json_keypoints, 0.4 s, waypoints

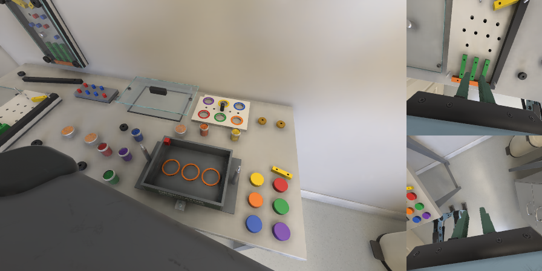R 373 -367 183, 0 0 -100, 0 -100 0, 26. L 232 763 87, 1 1 -100, 16 -99 -1, 20. Base. Camera 209 30 430, 55 24 -80, 40 -91 0
{"right": {"points": [372.0, -366.4, 302.5, 372.5, -343.6, 182.5, 372.5, -389.5, 182.5]}, "left": {"points": [230.5, 761.7, 207.3, 235.1, 742.8, 87.2, 228.8, 782.4, 87.4]}, "base": [0.0, 0.0, 0.000]}

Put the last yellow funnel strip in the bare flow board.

{"right": {"points": [372.2, -366.6, 302.1, 372.7, -343.7, 182.1, 372.7, -389.6, 182.2]}, "left": {"points": [251.1, 688.5, 250.1, 252.9, 669.5, 129.9, 252.7, 709.5, 130.2]}}
